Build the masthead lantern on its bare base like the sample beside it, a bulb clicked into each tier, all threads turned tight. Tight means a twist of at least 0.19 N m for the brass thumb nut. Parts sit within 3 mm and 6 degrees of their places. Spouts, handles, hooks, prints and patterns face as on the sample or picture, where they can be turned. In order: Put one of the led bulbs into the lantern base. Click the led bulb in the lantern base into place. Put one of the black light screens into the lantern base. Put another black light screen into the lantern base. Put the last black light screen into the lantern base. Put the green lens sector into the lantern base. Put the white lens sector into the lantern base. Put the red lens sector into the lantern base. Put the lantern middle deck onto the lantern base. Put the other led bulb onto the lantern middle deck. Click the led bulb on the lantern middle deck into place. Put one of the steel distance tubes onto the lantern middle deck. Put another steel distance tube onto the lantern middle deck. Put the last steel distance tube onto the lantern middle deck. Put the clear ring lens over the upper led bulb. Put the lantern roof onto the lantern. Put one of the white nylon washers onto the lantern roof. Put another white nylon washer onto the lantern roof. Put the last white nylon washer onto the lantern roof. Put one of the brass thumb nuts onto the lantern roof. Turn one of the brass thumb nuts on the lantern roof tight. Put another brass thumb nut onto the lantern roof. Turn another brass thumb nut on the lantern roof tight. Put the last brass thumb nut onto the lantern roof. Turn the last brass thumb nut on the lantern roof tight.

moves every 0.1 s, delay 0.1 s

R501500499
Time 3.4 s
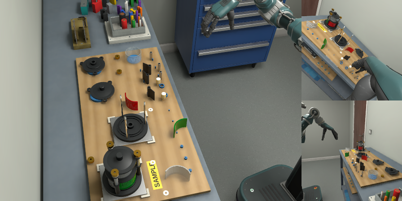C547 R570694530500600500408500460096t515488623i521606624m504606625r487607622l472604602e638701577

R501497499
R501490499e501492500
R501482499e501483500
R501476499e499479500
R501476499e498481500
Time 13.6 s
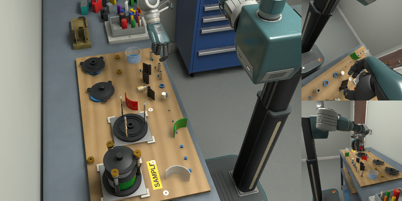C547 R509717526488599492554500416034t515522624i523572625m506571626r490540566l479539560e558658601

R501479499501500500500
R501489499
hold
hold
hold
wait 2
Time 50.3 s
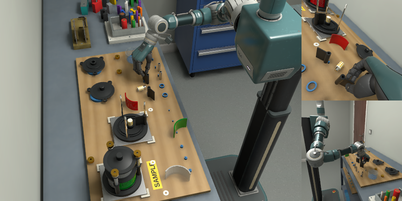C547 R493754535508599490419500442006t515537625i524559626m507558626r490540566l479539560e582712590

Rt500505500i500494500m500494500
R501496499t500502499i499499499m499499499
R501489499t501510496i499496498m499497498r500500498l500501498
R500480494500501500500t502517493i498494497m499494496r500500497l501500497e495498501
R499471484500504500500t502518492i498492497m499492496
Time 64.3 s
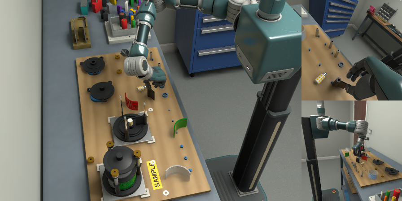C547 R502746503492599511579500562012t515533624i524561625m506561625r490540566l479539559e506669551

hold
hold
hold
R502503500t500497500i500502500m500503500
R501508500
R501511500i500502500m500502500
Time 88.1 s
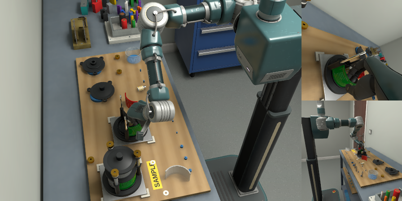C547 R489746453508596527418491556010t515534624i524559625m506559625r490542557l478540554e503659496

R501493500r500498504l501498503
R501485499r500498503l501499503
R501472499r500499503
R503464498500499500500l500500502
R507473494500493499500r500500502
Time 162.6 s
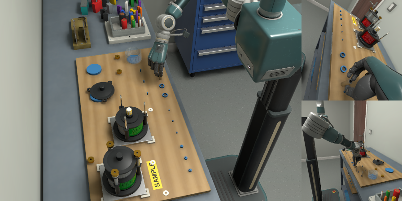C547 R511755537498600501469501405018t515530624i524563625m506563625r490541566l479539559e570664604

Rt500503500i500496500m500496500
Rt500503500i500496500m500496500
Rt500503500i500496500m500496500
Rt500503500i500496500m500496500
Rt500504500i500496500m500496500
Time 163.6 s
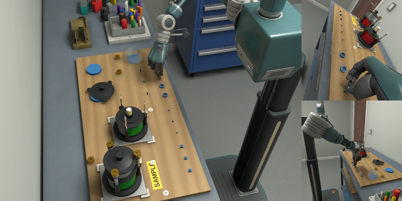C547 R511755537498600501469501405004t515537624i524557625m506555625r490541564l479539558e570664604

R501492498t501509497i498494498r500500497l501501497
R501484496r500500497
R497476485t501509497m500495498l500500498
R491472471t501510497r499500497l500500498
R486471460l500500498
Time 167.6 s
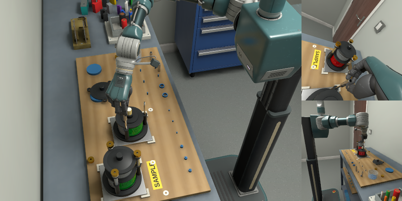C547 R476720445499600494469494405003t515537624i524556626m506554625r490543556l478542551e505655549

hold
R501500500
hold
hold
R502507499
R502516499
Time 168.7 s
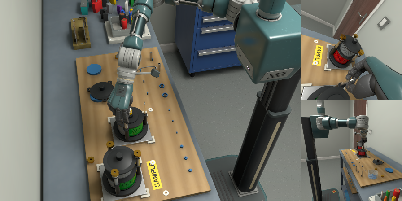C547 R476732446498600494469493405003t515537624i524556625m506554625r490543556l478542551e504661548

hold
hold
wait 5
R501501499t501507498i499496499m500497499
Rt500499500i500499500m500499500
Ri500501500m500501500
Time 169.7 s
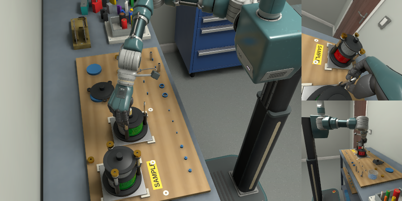C547 R476733446498600494469493405003t515537624i524556625m506554625r490543556l478542551e504661547

Rt500498500i500501500m500502500
Rt500499500i500502500m500503500
R502500500t500498500i500503500m500503500
Rt500494500i500507499m500509500r500500503l500499503
Ri499506500r500499504
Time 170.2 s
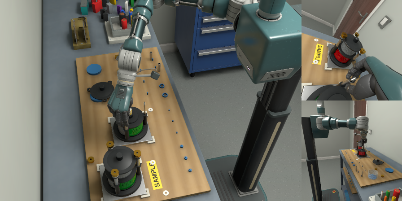C547 R476734446498600494469493405010t515534624i525560626m506558625r490543556l478542551e504662547

Rr500498507l501498506
Rl500499503
R501495499r500500503l500500503
R501488499r500500502l500500502
R503480504r500500502
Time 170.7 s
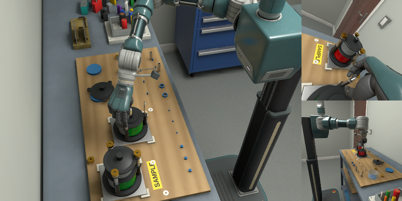C547 R476732446498600494469493405021t515529624i524565626m506565625r490541563l478540557e504661548

R506473512500501500500
R510476526501502500500r500500502l501500501e511487526
R515491540501502499500r500499501e517491536
R518505549501502499500
R518512551501502500500l500499501
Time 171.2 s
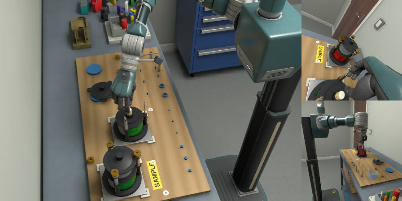C547 R481724459498600494467494406022t515529624i524565626m506565625r490540566l479540559e512656564

R518513549501502500500
R518514548502502500500
R518514549502503500500
R517514549
R517513549501502499500
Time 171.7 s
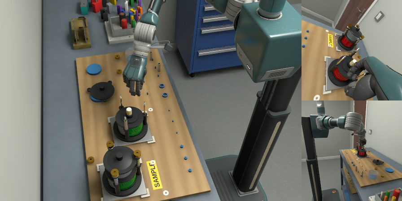C547 R490731487498600496462496407022t515529624i524565626m506565625r490540566l478539560e530660586

R517514549501502499500
R517514549502503500500
R517513549502503500500
R517513549
R517514549501502500500
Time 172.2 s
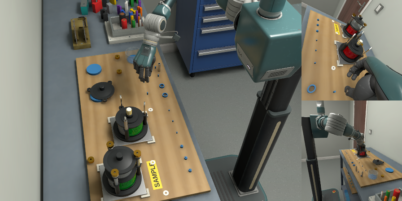C547 R498738514498600498458498409022t515529624i524565626m506565625r490540566l478539560e555663601

R517514549501503500500
R517514549502503500500e547502509
R516513548e545504506
R515511544501502500500
R512509535
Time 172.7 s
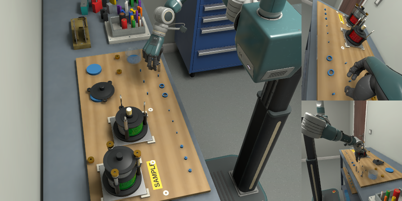C547 R507746541498600500454499411022t515529624i524565626m506565625r490540566l478539560e580664606

R509508525501501499500
R505504514
R502501505
hold
hold
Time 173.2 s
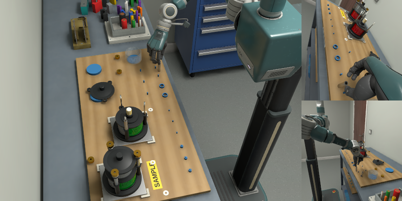C547 R510749551499600501453500412022t515529624i524565626m506565625r490540566l478539560e585664606

hold
hold
hold
R500499498
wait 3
R501503499t500498500i500502500m500502500
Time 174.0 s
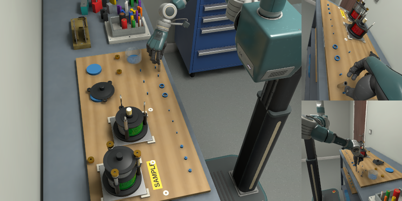C547 R510748551499600501453500412022t515529624i524565626m506565625r490540566l478539560e585664606

R501508499
R501511499
R501512499
R501510499
R501508499
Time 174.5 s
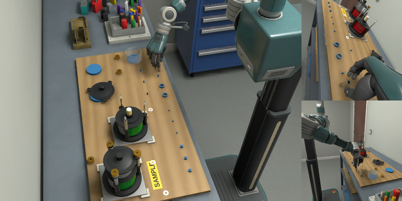C547 R510754551499600501453500412025t514527624i524567626m506567625r490540566l478539560e582664606

R501504499
R501501499
R501500499
hold
Rt501503500i500496500m500497500
Rt501505500i500494500m500495500
Ri500494500m500495500
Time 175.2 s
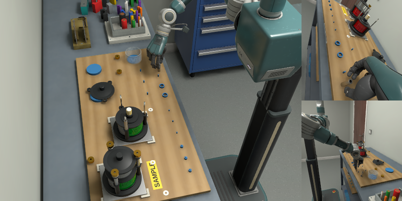C547 R510755551499600501453500412023t515528624i524565626m506566625r490540566l478539560e581664606

Rt500504500i500494500m500495500
Rt500503500i500494500m500495500
Rt500504500i500494500m500495500
Rt500504500i500494500m500495500
Rt500504500i500493499m500495500
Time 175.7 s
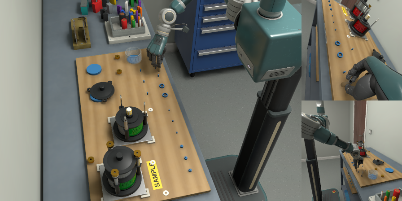C547 R510755551499600501453500412009t515533624i524556626m506558625r490540566l478539560e581664606

Rt500499500i499499499m500495500
Rt500502499i499497499m500499499
Rt501509497i498495498m500498498r500501499l501500499
Rt502516495i499492497m500497497r500500497l501500497
R501498499t501513496i499493498
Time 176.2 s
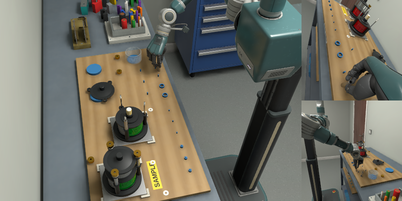C547 R510755551499600501453500412005t515534624i524554626m506555625r490540565l479539559e581664606

R501493499m500495498r500500497
R500486497r500500497l501501497
R495480487t502510497
R490476476r500500497
R484476465r500500497l500500498
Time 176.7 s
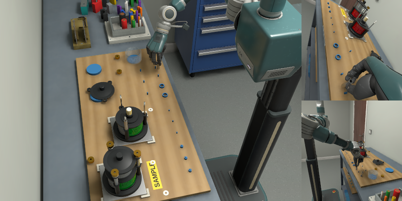C547 R509749548499600501453500412004t515535624i525553626m507555625r490540561l479540555e580664606

R481478460
R480479457
R480480457t502511497r500501498l500501498
R480480457
R480480457
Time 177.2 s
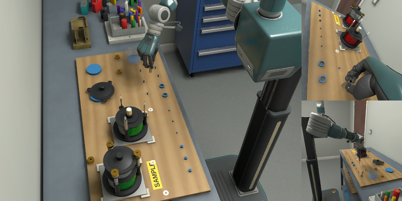C547 R498737527499600501453500412004t515535624i525553626m507555625r490540558l479540552e560663602

R480480456r499501499l500501499e456494484
R480480457
R480480457
R481480457i497493497r500502499
R481480457e462487473
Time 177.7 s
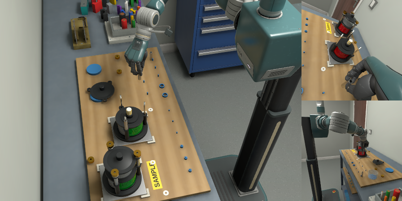C547 R487728506499600501453500412004t515535624i525553626m507555625r490541556l478541551e541660594

R481479457e463484470
R480479457
R481480458
R482483461
R484484466
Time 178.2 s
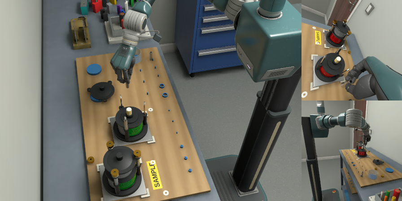C547 R475716481499600501453500412004t515535624i524554626m507555625r490543556l478541551e519653574

R490491476
R495498487
R499501495
hold
hold
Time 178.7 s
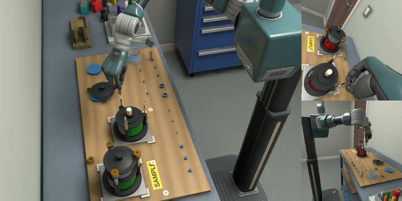C547 R470714472499600500453500412004t515535624i524554626m507555625r490543556l478541551e514652568

R502500499
hold
hold
R502500500
hold
hold
R502499499
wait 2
R502501499499500500500
R502503500496500499500
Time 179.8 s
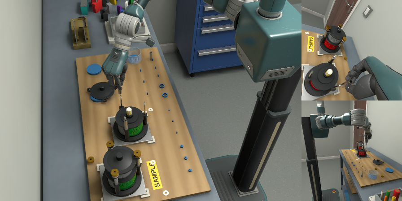C547 R470714472499600500453499412004t515535624i524554626m507555625r490543556l478541551e515653568

R502505500495500499500
R502505500i499494498
R502504499e501499501
R502505498
R502504498
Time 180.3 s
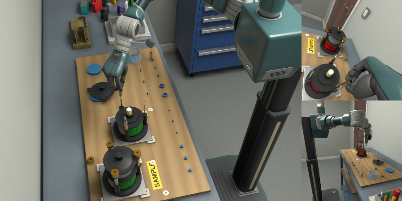C547 R471717472500600495453496412004t515536624i525554626m507555625r490543556l478541551e515654569

R501505499
R501505500
R502505500499500500500
R502504499
R501505499
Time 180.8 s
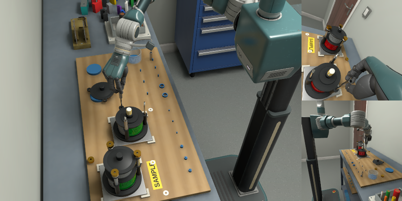C547 R471719472500600494453495412004t515536624i525554626m507555625r490543556l478541551e515655569

R501504499
R502503499
hold
hold
R501500499
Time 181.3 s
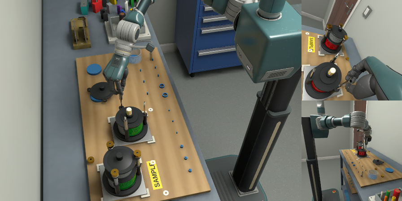C547 R471721472500600495453495412004t515536624i525554626m507555625r490543556l478541551e515656569

R501507499
R501515499
R501522500499500500500
R501525500
R502521500
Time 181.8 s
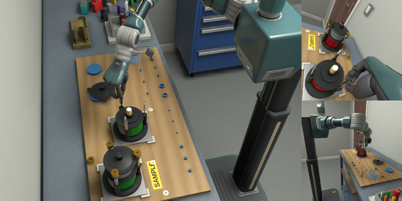C547 R470728472500600494453494412004t515536624i525554626m507555625r490543556l478541551e515659569

R502513499
R502506499
R501502499500500500500
hold
hold
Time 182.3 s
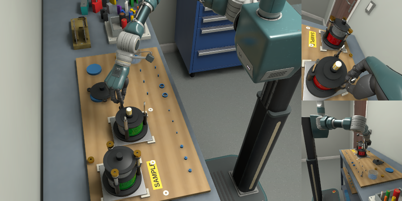C547 R470733473500600494453494412004t515536624i525554626m507555625r490543556l478541551e514662568

R502500499t501508498i498495498m499496498
Rt500503499i499498499m500499499
Rt500499500i500501500m500501500
Rt500499500i500501500
Rt500498500i500502500m500502500
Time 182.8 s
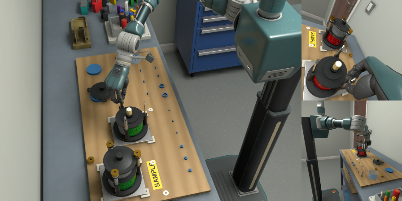C547 R470733473500600494453494412006t515534624i525555626m507556625r490543556l478541551e514662568

Rt500498500i500502500m500503500
Rt500494500i500507500m500507500r500499501l500499501
Rt500494500i500510499m500508500r500499502l501497503
Rt500496500i499508499m500506500r500498506l500498505
Rt500499500i499504500r500499504
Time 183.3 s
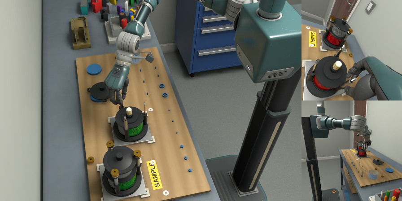C547 R471734473500600494453494412020t515528624i525563625m507564625r490542557l479539552e514662568

R501498499t500501500l500500503
R501492499r500498503l500501503
R502484500i500499500r500498503e502491502
R504474505500501500500r500499503l501500502e506487508
R506468514r500500502e513487517
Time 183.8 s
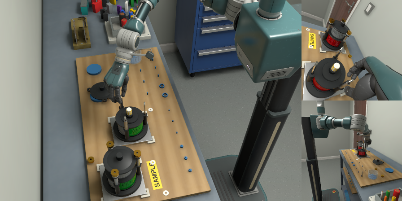C547 R471727473500600493453494412022t515529624i524565626m507565625r490539564l478540558e515659570

R511474530501501500500l501500501e522492527
R515485543501502500500r500501501l500500501e531497535
R516496549501503500500r500501501
R517504550501503500500r500501501
R516509549502502500500
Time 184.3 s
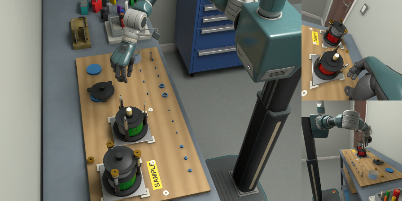C547 R477721496499600494449495414021t515529624i524565626m507565625r490540565l478539559e532658587

R516512548502502500500
R516514547502502500500
R516515547501503500500
R516516547501503500500
R515516547501502500500
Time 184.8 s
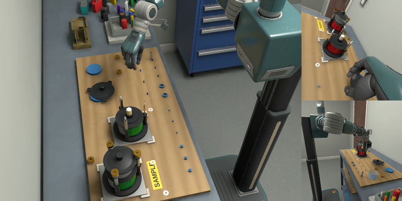C547 R486728522499600497445497417021t515529624i524565626m507565625r490540566l478539559e555662600

R515517547502502500500
R515518547502502500500
R515518546502502500500e536504506
R515519546501503500500e534506504
R515519546501503500500
